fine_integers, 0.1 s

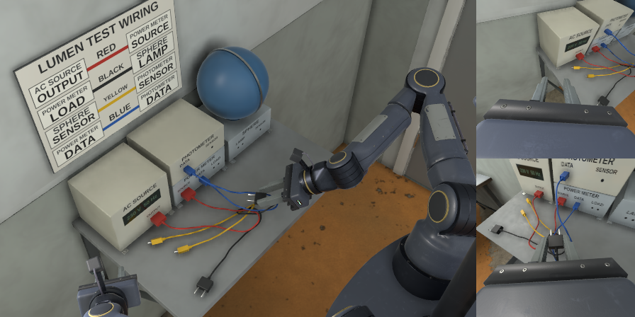R 465 -30 93, 68 46 -57, 56 -83 0, 31. L 536 384 160, 67 -47 -57, -57 -82 0, 31. Base. Camera -38 630 1138, 45 -50 -74, -75 -67 0
46519,-3006,9346,-24575,-7437,-12798,3091,53563,38384,15958,24497,-7588,12727,3091,0,0,0

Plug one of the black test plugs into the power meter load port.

48998,-4910,8570,-25775,-5382,-13474,0,53541,38387,15933,24495,-7584,12725,3091,15,0,-3
